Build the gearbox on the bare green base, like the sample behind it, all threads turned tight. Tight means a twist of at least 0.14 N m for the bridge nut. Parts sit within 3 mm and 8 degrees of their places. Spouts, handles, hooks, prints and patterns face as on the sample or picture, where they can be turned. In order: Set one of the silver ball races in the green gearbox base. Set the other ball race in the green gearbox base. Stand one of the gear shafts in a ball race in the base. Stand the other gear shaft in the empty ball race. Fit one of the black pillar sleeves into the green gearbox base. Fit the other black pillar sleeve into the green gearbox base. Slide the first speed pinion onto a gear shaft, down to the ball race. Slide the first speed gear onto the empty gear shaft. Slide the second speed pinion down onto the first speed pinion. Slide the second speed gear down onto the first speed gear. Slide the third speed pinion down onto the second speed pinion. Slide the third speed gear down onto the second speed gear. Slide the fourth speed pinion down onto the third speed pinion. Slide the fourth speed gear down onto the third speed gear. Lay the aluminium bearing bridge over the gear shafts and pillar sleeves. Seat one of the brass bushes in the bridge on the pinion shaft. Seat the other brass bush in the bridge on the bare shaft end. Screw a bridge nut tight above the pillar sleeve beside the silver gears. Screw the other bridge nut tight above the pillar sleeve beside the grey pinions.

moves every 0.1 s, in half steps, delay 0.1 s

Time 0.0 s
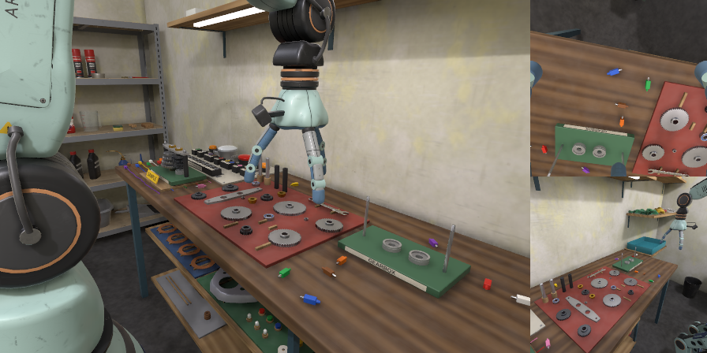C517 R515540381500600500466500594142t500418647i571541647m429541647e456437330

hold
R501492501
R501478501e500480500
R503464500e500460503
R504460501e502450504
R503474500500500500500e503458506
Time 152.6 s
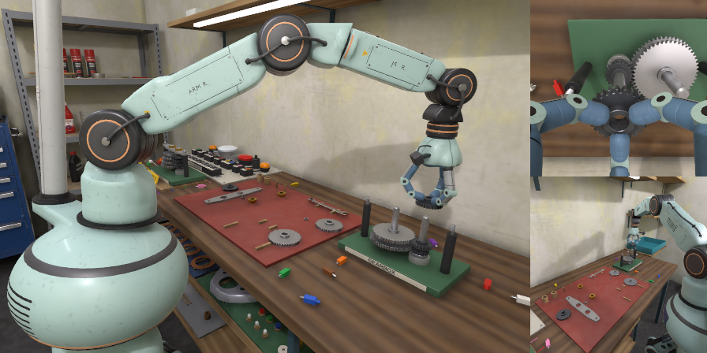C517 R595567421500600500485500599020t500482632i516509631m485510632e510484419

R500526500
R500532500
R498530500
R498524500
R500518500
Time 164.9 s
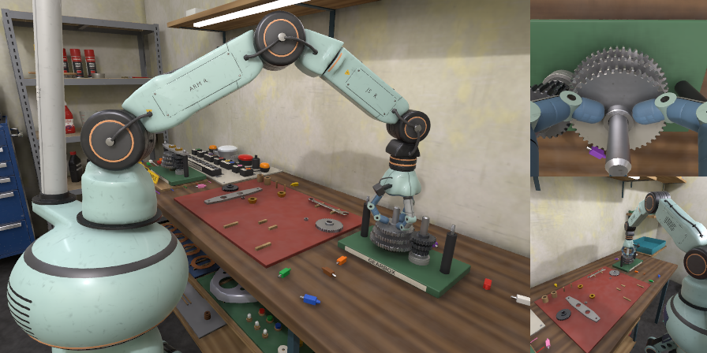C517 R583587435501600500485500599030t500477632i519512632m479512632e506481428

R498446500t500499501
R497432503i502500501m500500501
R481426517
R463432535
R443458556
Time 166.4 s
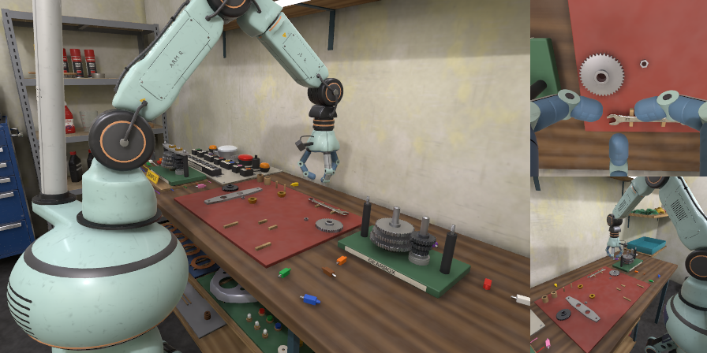C517 R538573479501600499485501599032t500476633i521512633m479512633e476456446

R425524573
R425524573
R427522575
R425522575
R427524575
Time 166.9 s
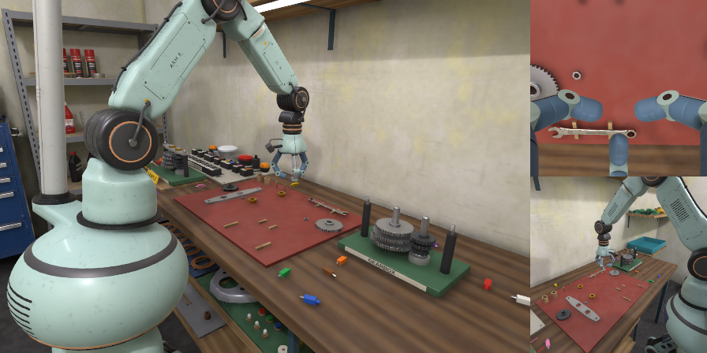C517 R515580501501600499485501599032t500476633i521512633m479512633e470457455

R427524573
R427522573
R427522573
R425522575
R427522573
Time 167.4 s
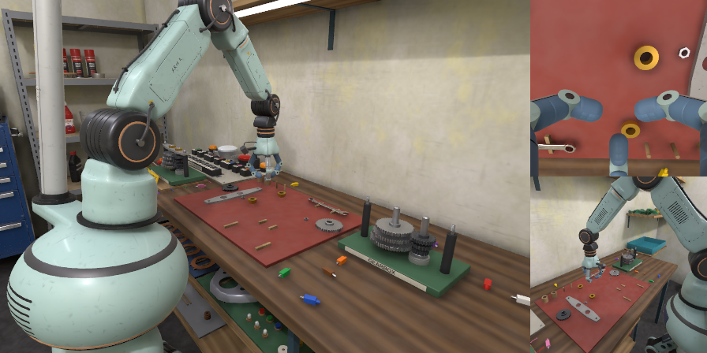C517 R496585520501600499485501599032t500476633i521512633m479512633e463461467

R427524573
R427522573
R427522573502502501500
R429522572
R430522570
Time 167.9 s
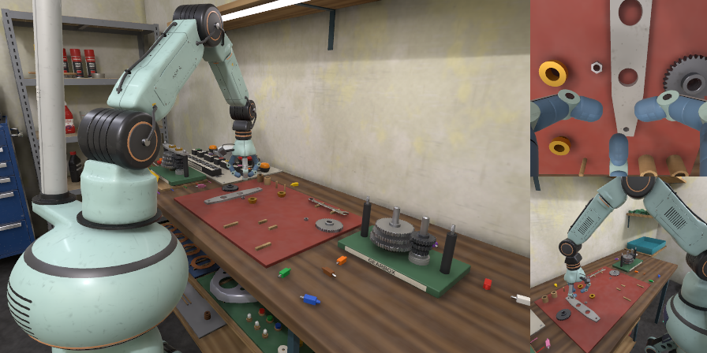C517 R476592540501600500486501599032t500476633i521512633m479512633e455469479

R438524560
R450526549
R467526534
R484524518
R492516508
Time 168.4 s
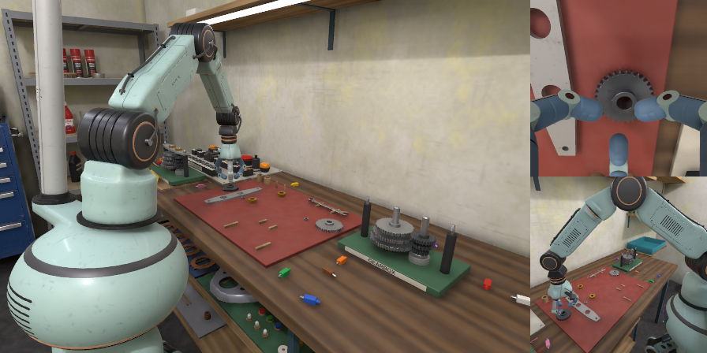C517 R464599551501600500486500599032t500476633i521512633m479512633e450478487

hold
hold
hold
hold
R502512500
R502526501
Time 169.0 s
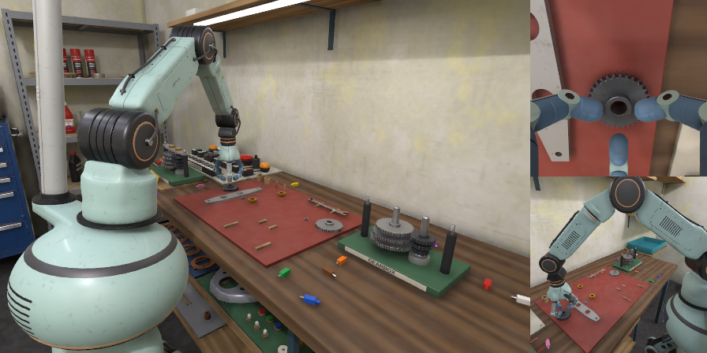C517 R464600551500600500486500599032t500476633i521512633m479512633e450479488

R500532502
R500526500500498500500
R500514500
R500504500
hold
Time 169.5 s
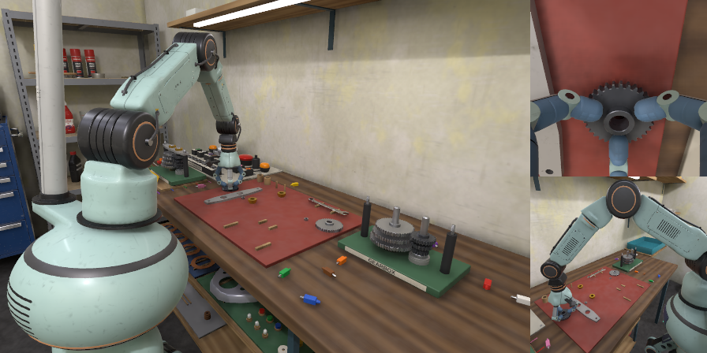C517 R464606551500600500485500599032t500476633i521512633m479512633e451482490

hold
Rt500506500i495497500m505497500
Rt500504499i496498498m504498498
Rt500512494i485491490m516491490
Rt500519486i475486477m526485476
Rt500520485i474485476m526485475
Rt500517488i478487481m523487480
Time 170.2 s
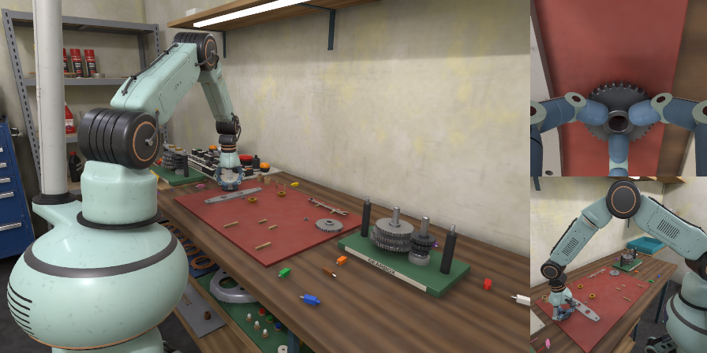C517 R464606552500600500485500599021t500482631i515510630m483508631e451482490

Rm525488479
Rt500518487i478485480m526487478
Rt500518486i478485478m527487476
R500496500t500519485i477484477m527487475
R500482500i476484476m528487474
R503464497t500520484i476483475m528486473
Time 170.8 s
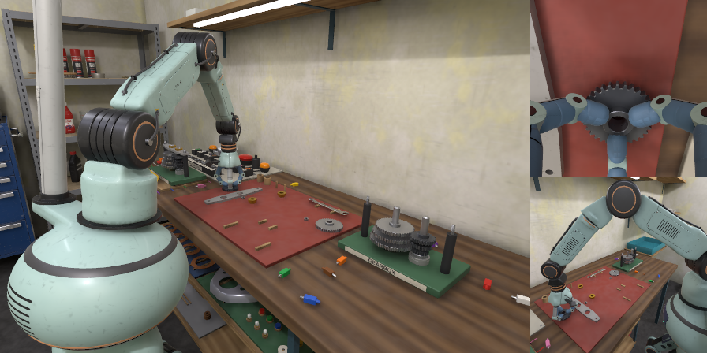C517 R464603552500600500485500599021t500482631i515510631m483508631e451481489

R515452484i476483474m529486472
R531446468t500522482i474482472m530485470
R551450447t500524479i472481468m532484466
R568462431
R575470425
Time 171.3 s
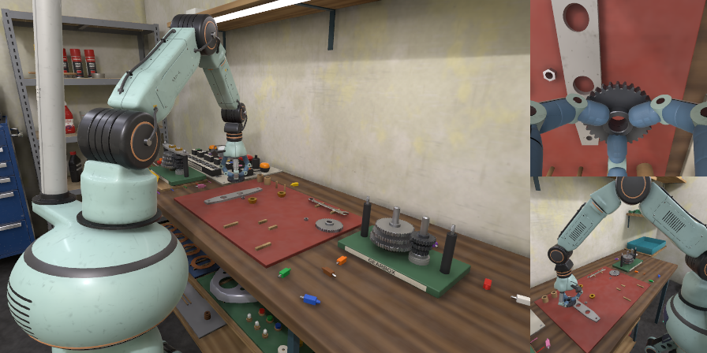C517 R474592541500600500485500599021t500482631i515510631m482509631e455470479

R576472422m532485466
R574474423
R574474423
R575474425
R575474425
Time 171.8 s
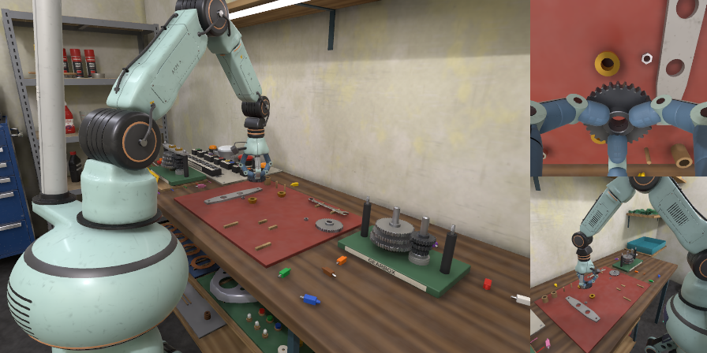C517 R498584518500600501485499599020t500482631i515510631m483509631e463461466

R574472423
R574472423
R575474425
R575474425
R574474423i473480468m533485466
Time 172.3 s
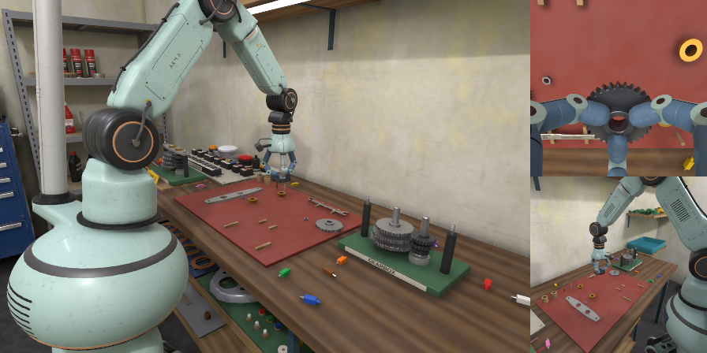C517 R519577497500600501485499599020t500482631i515510631m483509631e469456454

R576472422
R575472425
R575472425
R573474425
R575474425
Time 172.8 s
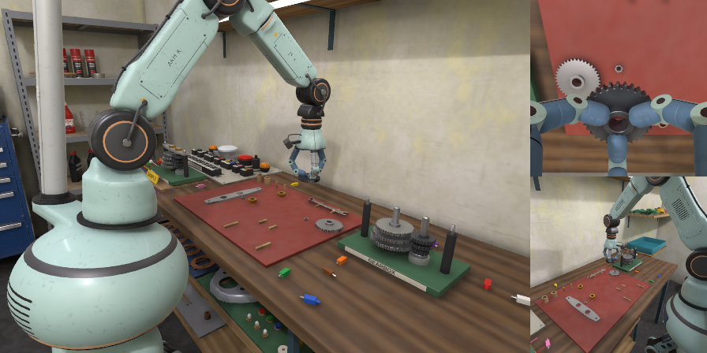C517 R537570478500600501485499599020t500482631i515510631m483509632e476455444

R576474422
R575478425
R575484425
R576490422
R578494422
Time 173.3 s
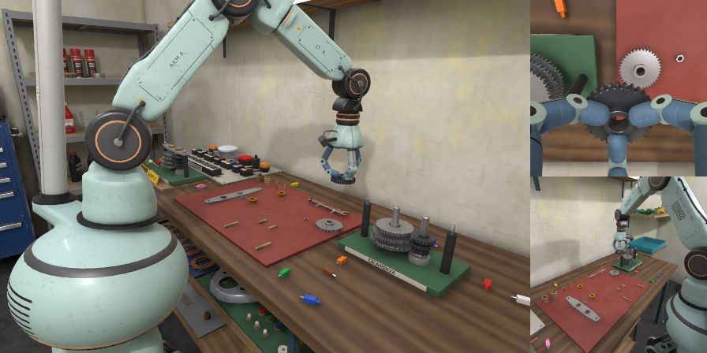C517 R558566457500600501485499599020t500482631i515510631m483509632e485459436

R578498422
R576500422i473479468m533486466
R578498420
R578498422
R575500425
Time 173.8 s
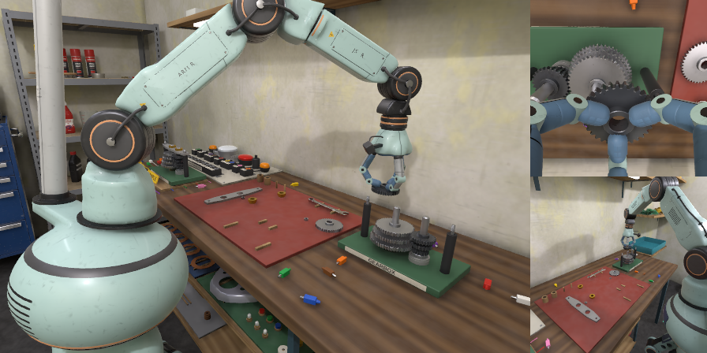C517 R582565433500600501485499599020t500482631i515510631m483509631e499470427

R564500433
R557500444
R542504459
R527506473
R513504487
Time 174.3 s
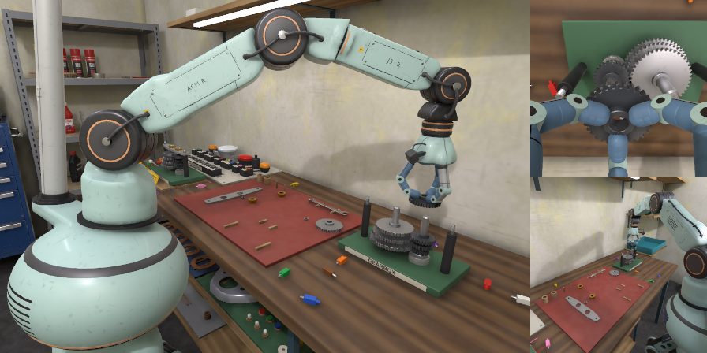C517 R594567421500600500485499599020t500482631i515510631m483509631e509483420

hold
hold
hold
R500512500
R498526500
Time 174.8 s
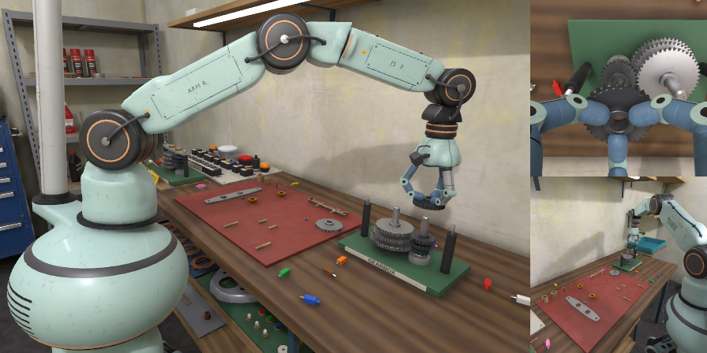C517 R594569421500600500485500599020t500482631i515510631m483509631e509484419

R498530500498500500500i473478467m533487466
R500528500
R500524500
R500518500
R500508500
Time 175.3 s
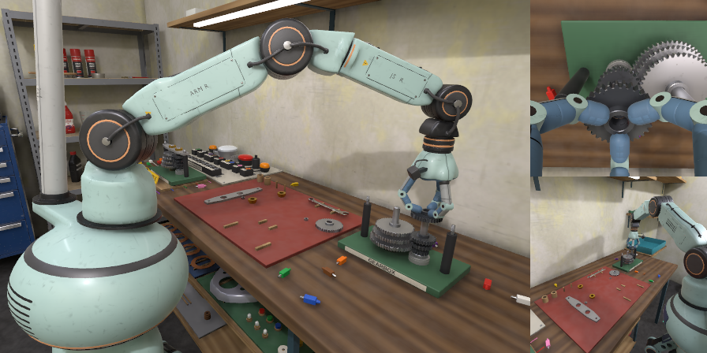C517 R594575421500600499485501599021t500482632i517507631m484511631e511486420

hold
hold
R498512500
R498526500i471482467m531483467
R500534500
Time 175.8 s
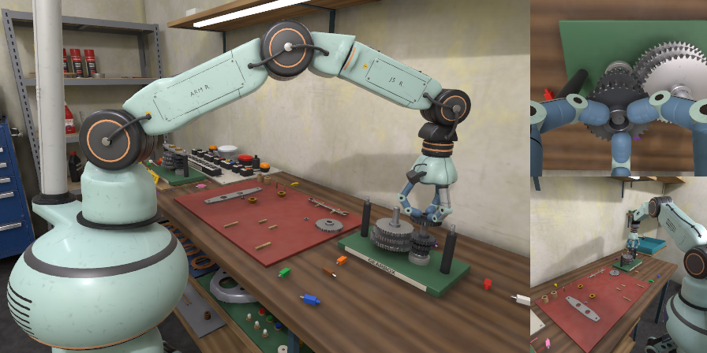C517 R594579421500600499485501599021t500482632i517507631m485512631e511487420

R500534500
R498528500
R498518500
R500508500
R500506500
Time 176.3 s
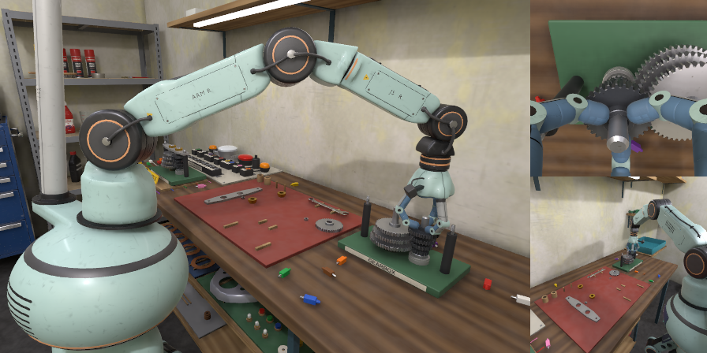C517 R594584421500600500485500599021t500482632i517507631m485511631e512490420

Rt500524477i471483467
hold
Rt500519484i475486477m525485477
R498504500t500507495i490494494m510494494
R498502500t500499500i501500500m500500501
R500500500t500497500i503501500m498502500
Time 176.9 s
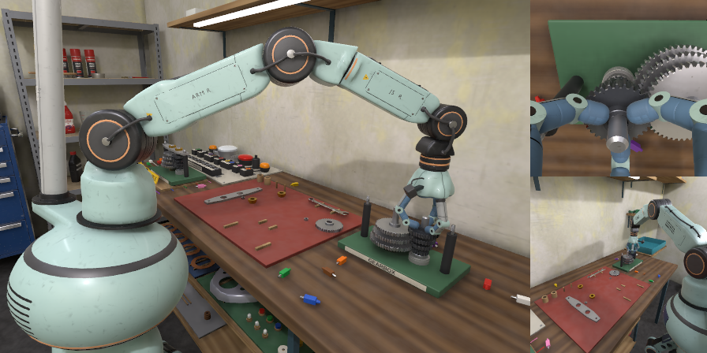C517 R594584421500600500485500599021t500482632i517507632m485511632e512490420

R500498500t500495500i505503500m496503500
Rt500494500i505504500m494503500
R500496500i502503501m495501501
R500484500t500498501m498499501
R500468500t500500501i499501501
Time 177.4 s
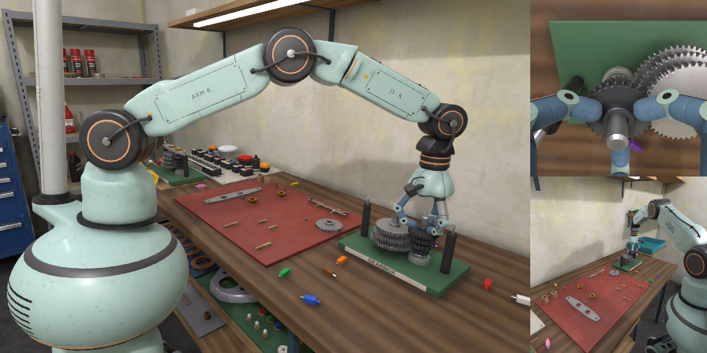C517 R594582421500600499485501599033t500475633i521511632m479513632e512489420

R498448500
R493436506t500501500
R474442529
R451458553
R436476570
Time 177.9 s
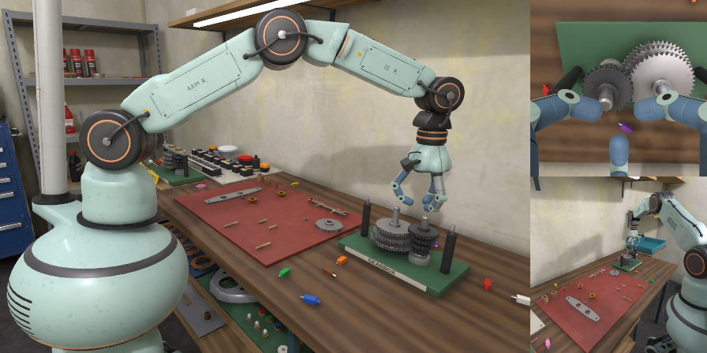C517 R588569427500600499485501599032t500476633i521512633m479512633e505478423

R432492576
R430500576
R432500576
R432500576
R430502578
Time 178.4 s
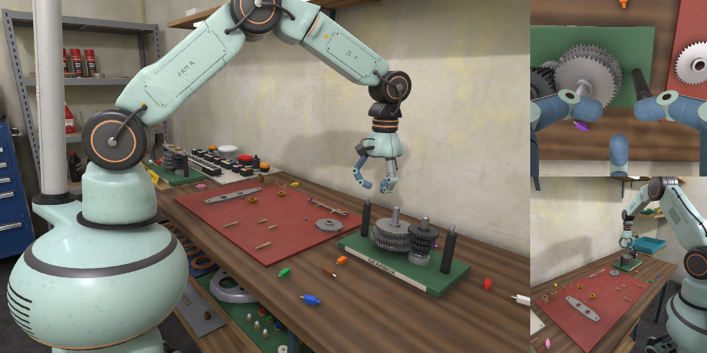C517 R569568448501600499485501599032t500476633i521512633m479512633e492465433

R430506576
R433514573
R445540562
R456568549
R471584534
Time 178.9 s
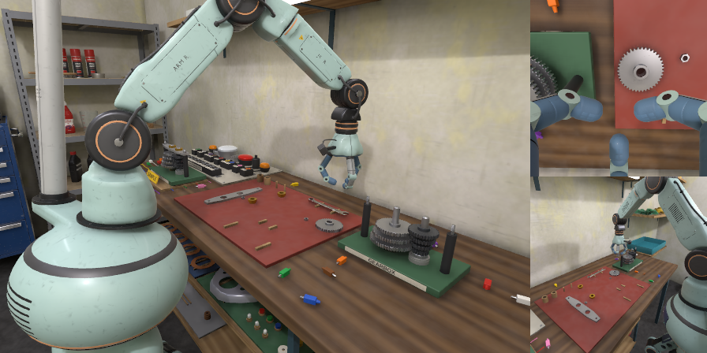C517 R552576466500600499485501599032t500476633i521512633m479512633e486462442

R481590523
R485584516502502500500
R489570513
R494552508
R497536505
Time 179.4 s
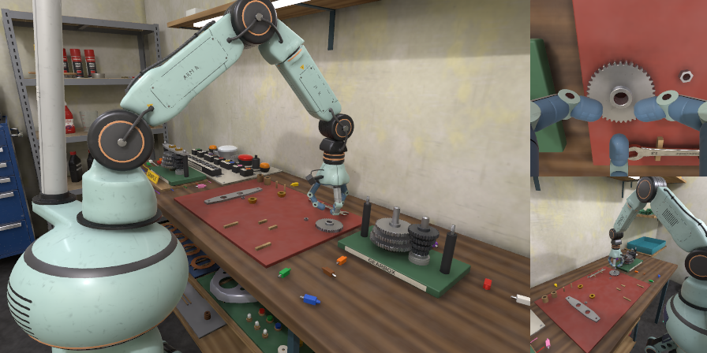C517 R548597470500600499486501599032t500476633i521512633m479512633e492471447

R499518502
hold
hold
R502514500
R502528500
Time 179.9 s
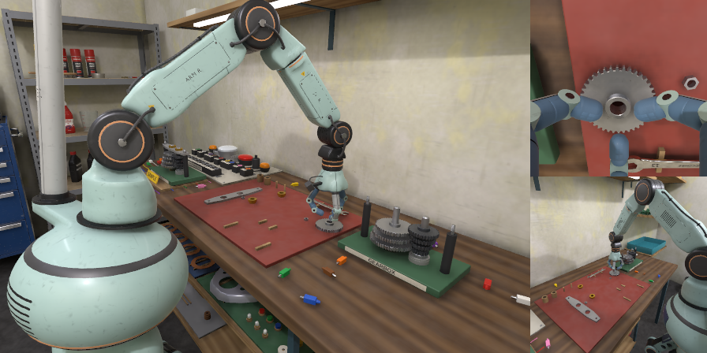C517 R548601470500600500486500599032t500476633i521512633m479512633e494473448

R502532501
R502526501500498500500
R500516500
hold
hold
